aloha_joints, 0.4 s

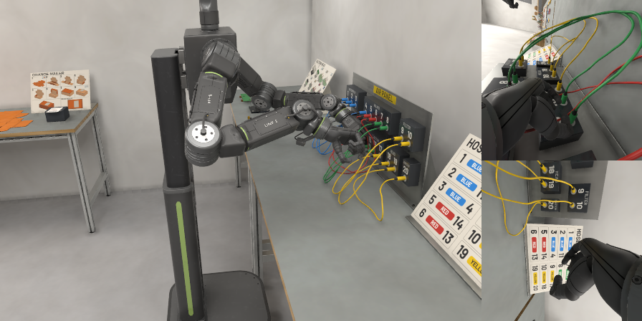R joints -32 53 21 132 10 -58 -3, 420 -452 234, 30 -68 -67, 93 35 7, 13, tips 14 21 91, 14 57 92, 6 36 62, -8 34 56, -18 33 50. L joints 37 13 -45 73 54 -42 -75, 615 -9 114, 62 -5 -78, 1 100 -6, 13, tips 14 -21 91, 14 -58 91, 6 -37 62, -8 -34 56, -18 -33 50. Torso joints 880. Base. Camera 11 -1473 687, 8 92 -38, 99 -10 -5
[0.653, 0.232, -0.793, 1.276, 0.939, -0.735, -1.302, 0.16, 0.014, -0.021, 0.091, 0.014, -0.058, 0.091, 0.006, -0.037, 0.062, -0.008, -0.034, 0.056, -0.018, -0.033, 0.050, -0.565, 0.919, 0.372, 2.312, 0.171, -1.005, -0.055, 0.16, 0.014, 0.021, 0.091, 0.014, 0.057, 0.092, 0.006, 0.036, 0.062, -0.008, 0.034, 0.056, -0.018, 0.033, 0.050, 0.880, 0.000, 0.000, 0.000]

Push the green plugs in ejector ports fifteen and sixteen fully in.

[0.653, 0.237, -0.790, 1.267, 0.959, -0.731, -1.320, 0.17, 0.014, -0.021, 0.091, 0.014, -0.058, 0.091, 0.006, -0.037, 0.062, -0.008, -0.034, 0.056, -0.018, -0.033, 0.050, -0.564, 0.919, 0.371, 2.313, 0.170, -1.007, -0.054, 0.16, 0.014, 0.021, 0.091, 0.014, 0.058, 0.092, 0.006, 0.037, 0.061, -0.008, 0.034, 0.056, -0.017, 0.032, 0.051, 0.880, 0.000, 0.000, 0.000]
